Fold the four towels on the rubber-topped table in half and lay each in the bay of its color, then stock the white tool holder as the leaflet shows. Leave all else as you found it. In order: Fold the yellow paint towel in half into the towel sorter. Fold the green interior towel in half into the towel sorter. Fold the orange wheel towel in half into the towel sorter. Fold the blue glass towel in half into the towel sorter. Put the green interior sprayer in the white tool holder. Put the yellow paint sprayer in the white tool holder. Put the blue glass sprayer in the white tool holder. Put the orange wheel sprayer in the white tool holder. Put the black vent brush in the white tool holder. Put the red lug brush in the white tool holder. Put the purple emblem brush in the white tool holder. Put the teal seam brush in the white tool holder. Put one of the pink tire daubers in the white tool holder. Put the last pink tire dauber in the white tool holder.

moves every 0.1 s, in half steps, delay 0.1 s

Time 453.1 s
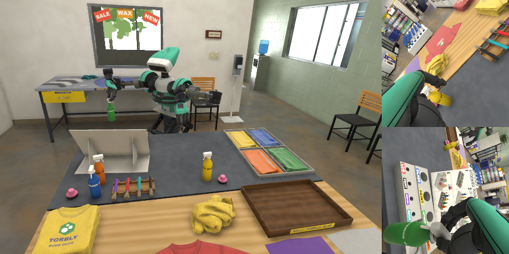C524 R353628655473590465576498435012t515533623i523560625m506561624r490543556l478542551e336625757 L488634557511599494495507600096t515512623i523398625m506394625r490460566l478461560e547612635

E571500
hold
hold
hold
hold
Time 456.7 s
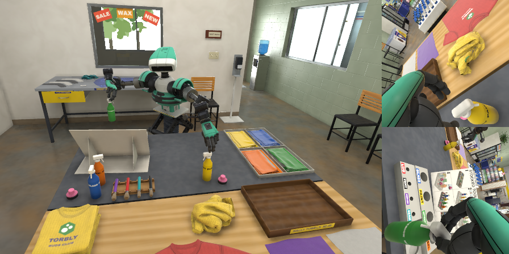C524 R353628655473590465576498435012t516533624i523560625m506561624r490543556l478542551e336625757 L529646514517598505473500596047t515485625i524423626m506423626r490460566l478461560e523617618

hold
L500502502500498500500m500499500l501500500
Lr500500501
L500504502t500499500i500501500m500501500
L500508502
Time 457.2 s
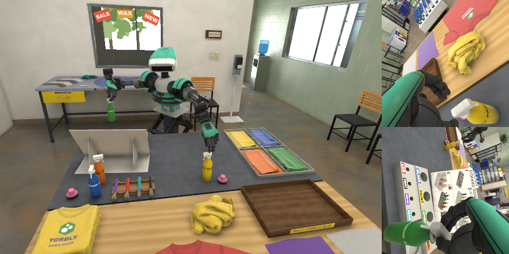C524 R353628655473590465576498435012t515533623i523560625m507561624r490543556l478542551e336625757 L528647514517598505473500596044t515483625i524424626m506424625r490460566l479461559e523617618

L498512502500498500500t500498500i500501500
L498512502i500501500m500501500
L498512502t500498500i500501500
L500512502t500493498i500504499m500503499r500500499l500500499
L500514502t500498500i500501500m500501500l500500501
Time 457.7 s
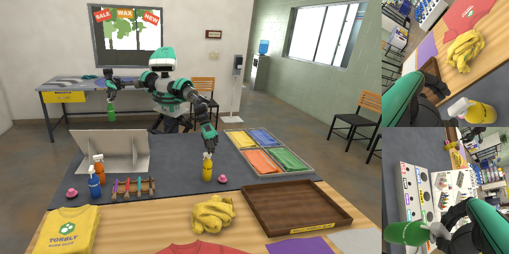C524 R353628655473590465576498435012t515533623i523560625m507561624r490543556l478542551e336625757 L528650514517598505472500596041t515481625i524425626m506425625r490460566l479461559e524619618

L500514502t500493499i500504500m500503500r500500499l500500499
L500514500t500501500i500500501m500500501r500500501l500500501
L502516500i500501500m500501500
L500516500t500502501m500501500
L500512502
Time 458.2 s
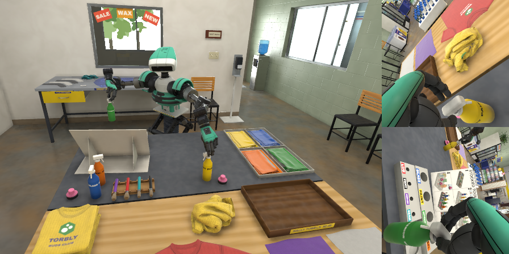C524 R353628655473590465576498435012t515533623i523560625m507561624r490543556l478542551e336625757 L528654515517598505472500596034t515477624i524428626m506427625r490460566l479461560e525620619

Rt503523491 L500510502i500501500
L502506500t500499500m500501500
L502504500
hold
hold
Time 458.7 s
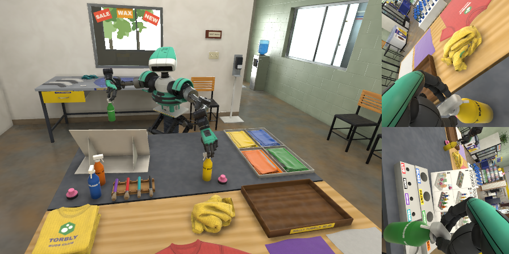C524 R353628655473590465576498435012t515533623i523560625m507561624r490543556l478542551e336625757 L528657515517598505472500596033t515477625i524429626m506429625r490460567l479461560e526621619

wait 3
L500498500
hold
hold
Lt500498500i500502500m500502500
Lt500494499i500503500r500500499l500500499
Lt500498500i500502500m500501500
Lt500495499i500503499m500503499
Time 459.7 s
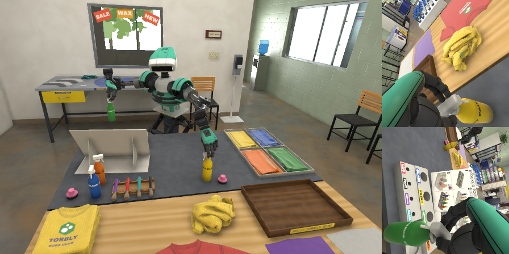C524 R353628655473590465576498435012t515533623i523560625m507561624r490543556l478542551e336625757 L528657515517598505472500596029t515475624i524431626m506431625r490460566l479461560e526621619

Lt499500500i500502500m500502500
Lt500499500i500501500m500501500
Lt501490498i499505499m500504499r500500499l501500499
Lt500501500i500501500m500500501r500500501l501500500
Lt501492498i500504499m500504499r500500499l500500499
Lt501484495i499508498m500508497r500500497l500500498
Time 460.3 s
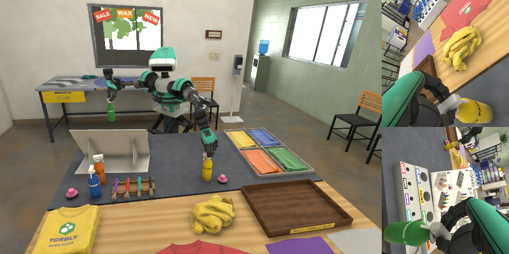C524 R353628655473590465576498435012t515533623i523560625m507561624r490543556l478542551e336625757 L528657515517598505472500596019t515469624i523436625m506434625r490460566l479461559e526621619

Lt503471488i498515495m499515494
Lr500500497l501499497
Rt504524491i498486495m499491496 L500498502t503474489i498515495m499513495r500500497
Lt503474488l501499498
Lt503473488i498516494m500513494r500500497l500500498
